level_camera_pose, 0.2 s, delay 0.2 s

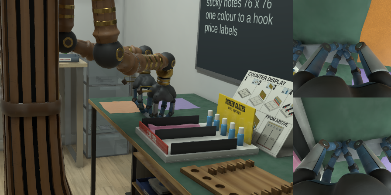R 78 519 1806, -6 98 17, 42 -13 90, 4, tips 0 -15 178, 15 -2 178, 0 9 181, -16 0 178. L 15 520 1975, 5 99 -16, -91 12 41, 4, tips 0 16 178, 15 3 179, -1 -8 181, -16 0 177. Base. Camera 548, 1 23 97, 100 -4 0
R520630702494598517542487590004t500500500i500500500m500500500r500500500 L504630744505599484409512541004t500500500i500500500m500500500r500500500 B500500500

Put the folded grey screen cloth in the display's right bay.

R519629703494598516542488590061t500474501i525503500m500531498r475500501 L504630743505599484409512541061t500524501i526497500m501467497r476500502
